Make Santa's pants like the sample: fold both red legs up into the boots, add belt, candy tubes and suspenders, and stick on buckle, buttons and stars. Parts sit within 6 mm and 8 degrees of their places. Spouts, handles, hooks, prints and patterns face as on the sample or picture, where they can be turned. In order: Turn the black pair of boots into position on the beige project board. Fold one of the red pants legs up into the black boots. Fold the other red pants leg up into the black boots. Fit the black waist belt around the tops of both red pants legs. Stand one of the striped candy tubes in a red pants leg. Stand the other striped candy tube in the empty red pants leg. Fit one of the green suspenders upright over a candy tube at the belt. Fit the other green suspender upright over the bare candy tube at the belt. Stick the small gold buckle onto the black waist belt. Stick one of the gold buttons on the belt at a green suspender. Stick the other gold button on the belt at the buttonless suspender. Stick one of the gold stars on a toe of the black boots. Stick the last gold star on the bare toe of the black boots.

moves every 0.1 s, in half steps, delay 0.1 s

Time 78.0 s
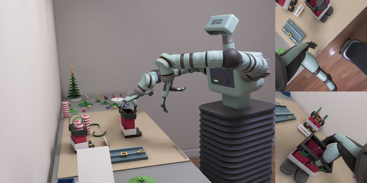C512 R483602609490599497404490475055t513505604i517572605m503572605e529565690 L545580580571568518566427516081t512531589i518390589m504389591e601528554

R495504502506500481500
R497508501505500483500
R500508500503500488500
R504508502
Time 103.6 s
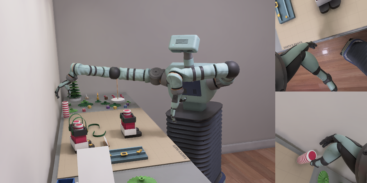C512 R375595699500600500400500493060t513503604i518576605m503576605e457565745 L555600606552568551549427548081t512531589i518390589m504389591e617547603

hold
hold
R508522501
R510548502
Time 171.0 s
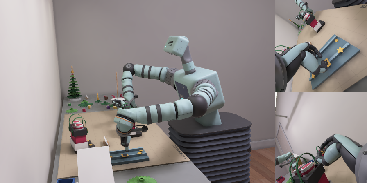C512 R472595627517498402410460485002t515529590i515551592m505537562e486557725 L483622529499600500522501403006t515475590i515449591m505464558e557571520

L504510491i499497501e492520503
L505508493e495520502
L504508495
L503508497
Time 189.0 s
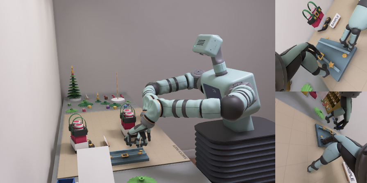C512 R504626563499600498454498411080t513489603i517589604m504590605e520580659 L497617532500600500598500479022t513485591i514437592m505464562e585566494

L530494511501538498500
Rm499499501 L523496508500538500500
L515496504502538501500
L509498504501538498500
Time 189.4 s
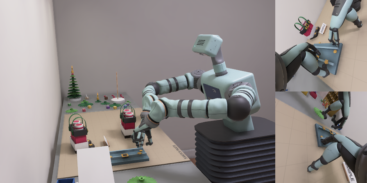C512 R504626563499600498454498411080t513489603i517589604m504590605e520580659 L501617533500600500589500455022t513485591i514437592m505464562e589567493

L501496503500540500500
L491498501500540500500
L484498497500538500500
L477498497500538500500
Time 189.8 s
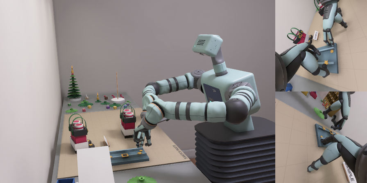C512 R504626563498600498454498411080t513489603i517589604m503590605e520580659 L499617532500600500570500428022t513485591i514437592m505464562e585571494

Rm500499500 L472502494500538500500
L466506494499538502500
L460508492497538501500
L456508490497538501500
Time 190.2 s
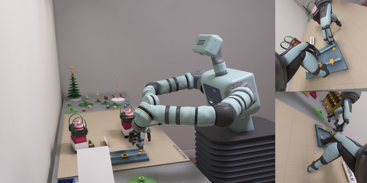C512 R504626563498600498454498411080t513489603i517589604m504590605e520580659 L491619530500600500546500411022t513485591i514437592m505464562e573576502

L456510492498536499500
L457510493497530501500
L462508492497526501500
Rm499498500 L479504498497518501500
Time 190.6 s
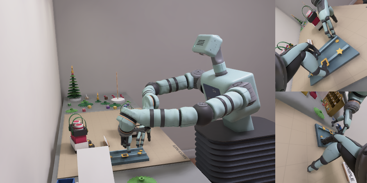C512 R504626563498600498454498411080t513489603i517589604m504590605e520580659 L482621528500600501526501404022t513485591i514437592m505464562e557577519

L497500503497508501500
hold
hold
hold
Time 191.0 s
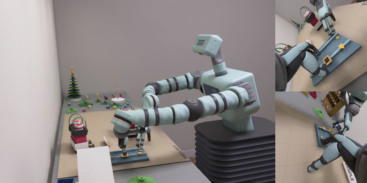C512 R504626563498600498454498411080t513489603i517589604m503590605e520580659 L481622528500600500523500403022t513485591i514437592m505464562e553576524

Rm500499501
L507496505
hold
hold
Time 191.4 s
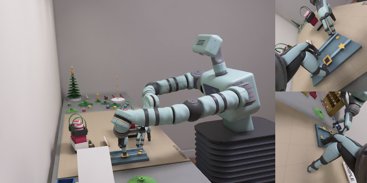C512 R504626563498600498454498411080t513489603i517589604m503590605e520580659 L481622528500600500523500403022t513485591i514437592m505464562e554576524

L511504505
L518512508
L518512508e511524485
L513512506e500522500
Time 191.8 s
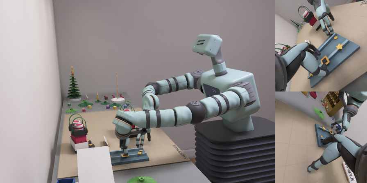C512 R504626563498600498454498411080t513489603i517589604m503590605e520580659 L483624529500600499523499403022t513485591i514437592m505464562e557579520

Rm500499500 L508512506e494514508
L505512504e491508511
L504506502e490504513
L506500502500500500500e491502511
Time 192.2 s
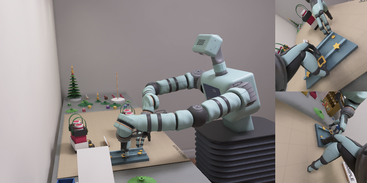C512 R504626563498600498454498411080t513489603i517589604m503590605e521580659 L483627529500600500523500403022t513485591i514437592m505464562e557581520

Le492502509
Rm500499500
hold
hold
hold
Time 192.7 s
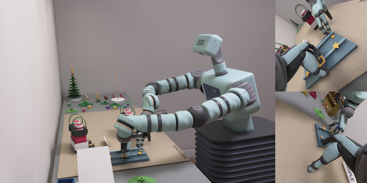C512 R504626563498600498454498411080t513489603i517589604m503590605e520580659 L483627529500600500523500403022t513485591i514437592m505464562e557582520

L506496502500500500500
Rm501499501
L507496505
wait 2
Lt501499500i500501500
Lt501495500i500505500
Rm500499500
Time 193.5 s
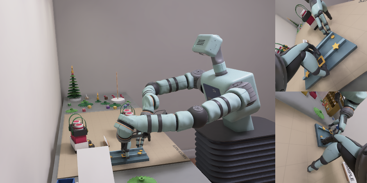C512 R504626563498600498454498411080t513489603i517589604m504590605e520580659 L484627529500600500523500403020t514484591i514438592m505464562e558582519

Li500505500
Lt500502500i501505500
Li500501500
Lt500499499i500502499m500500499
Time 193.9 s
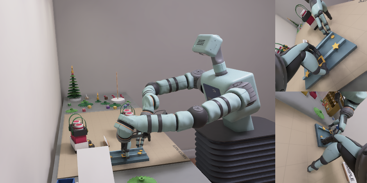C512 R504626563498600498454498411080t513489603i517589604m503590605e520580659 L484627529500600500523500403017t514483591i514443592m505464562e558582519

Lt500495498i501504498m500500498
Lt500491498i501507497m500500497
Lm500500497
Lt500495499i500504499m500500497
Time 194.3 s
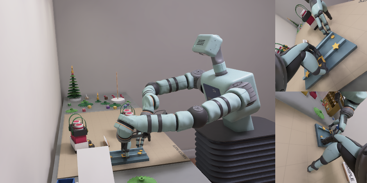C512 R504626563498600498454498411080t513489603i517589604m503590605e520580659 L484628529500600500523500403013t514480590i515445591m505464559e558582519

Lt500497499m500500497
Lt500497498
Lt501495498i501506498m500500498
hold
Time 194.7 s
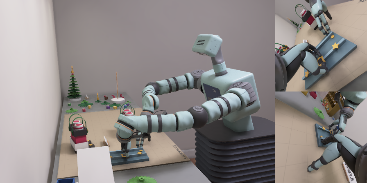C512 R504626563498600498454498411080t513489603i517589604m503590605e520580659 L484628529500600500523500403011t514478591i515445591m505464556e558582519

Lt501493497i501508497m500499498
hold
Lt501492497i502508497m500499498
hold
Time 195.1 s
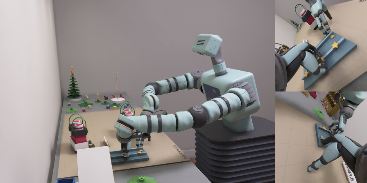C512 R504626563498600498454498411080t513489603i517589604m503589605e520580659 L484628529500600500522500403007t515475590i515449591m505463554e558582519

Lt500495499i501505498m500500498
Lt500498500i500503499
Rm501500500 Lt500500501i499500501m500500501
R501486503 Lm500500502
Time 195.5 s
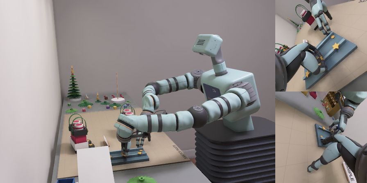C512 R504626563498600498454498411080t513489603i517589604m504589605e521580659 L484627529500600500523500403005t515475590i515451591m505463553e558582519

R502468501 Lt500500499m500500503
R502464496m499500500 Lt500500499i500501500m500501503
R500470489m499500500 Li500501500m500501503
R497482477501500498500 Li500500499m500500503
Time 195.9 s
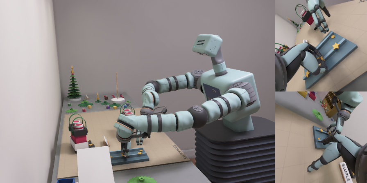C512 R504621562499600498454498411080t513489603i517589604m504589605e520577657 L484627529500600500523500403006t515475590i515450592m505463557e558582519

R492492468503500499500 Lm500500503
R492498464 Li500501500
R493502465501500498500 Li500501500m500500502
R496506470
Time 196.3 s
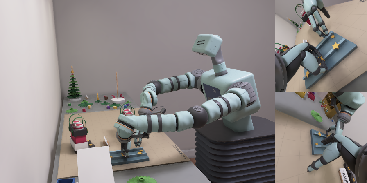C512 R502621553501600500454501411080t513489603i517589604m503589605e523576648 L484628529500600500523500403007t515476590i515448592m505463560e558582519

R496510479
R498514488 Lm500500501
R501518498 Lt500501500
R501518503
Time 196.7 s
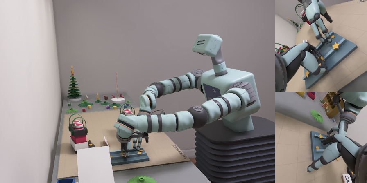C512 R501624550501600500454500411080t513489603i517589604m503589605e525579644 L484627529500600500523500403007t515476590i515448592m505464560e558582519

R501514503
R503510503
R503512503502500501500
R501512503
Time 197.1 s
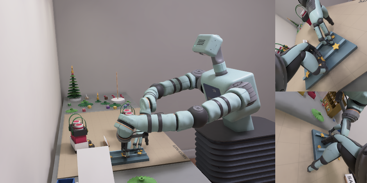C512 R501626550499600499454499411080t513489603i517589604m503590604e526580644 L484627529500600500522500403008t515477591i515448592m505464561e558582519

hold
hold
R501510503m501500502 L502496501
L502492501
L502490501
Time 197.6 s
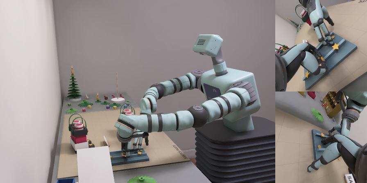C512 R501627550499600499454498411080t513489603i517589604m503590604e526580644 L484627529500600500523500403008t515477591i515448592m505464561e557582520

L502492501
L502494501
hold
hold
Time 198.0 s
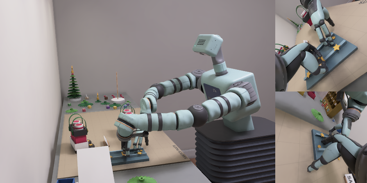C512 R501626550498600498454498411080t513489603i517589604m503590605e526580644 L484626529500600500523500403008t515477591i515448592m505464561e557581520

Rm500500502
hold
L502498501
L500498500
L500498500
hold
L502498501
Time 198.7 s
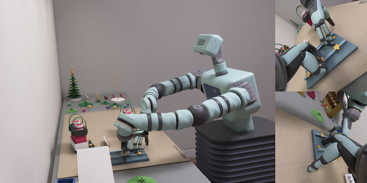C512 R501626550498600498454498411080t513489603i517589604m503590605e526580644 L484626529500600500523500403009t515477591i515448592m505464561e557581520

Rm501500501
L502492501
L502482501
L502470501
L502462501
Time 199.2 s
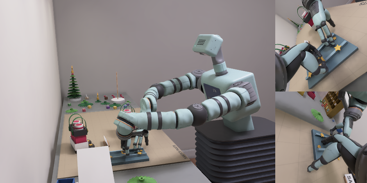C512 R501626550498600498454498411080t513489603i517589604m504589605e525580644 L483623529500600500523500403009t515477591i515448592m505464561e557579520

R501490503 L502468501
R502450501m500501501 L502482501
R502434501 L504492502
R505460504m499500499
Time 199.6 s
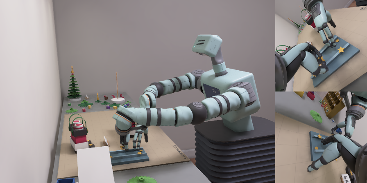C512 R501619550500600500454500411080t513489603i517589604m504590606e525576644 L483619528500600500523500403009t515477591i515448592m505464561e557578519

hold
R503496503
hold
hold
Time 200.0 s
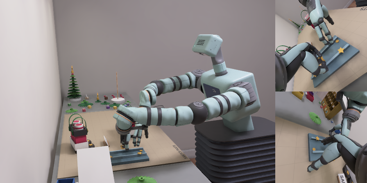C512 R501618550500600501454501411080t513489603i517589604m503590605e525575644 L483619529500600500523500403009t515477591i515448592m505464561e557578519

R503496503
hold
hold
hold
hold
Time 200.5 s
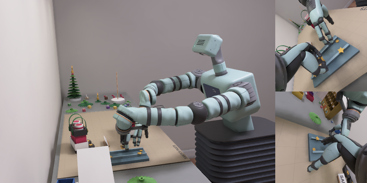C512 R501618550500600501454501411080t513489603i517589604m503590605e525575644 L483619529500600500523500403009t515477591i515448592m505464561e557578519

L507496505
hold
hold
hold
R496458524491508496500t500495497i500506497m500506497 L505450504495502502500
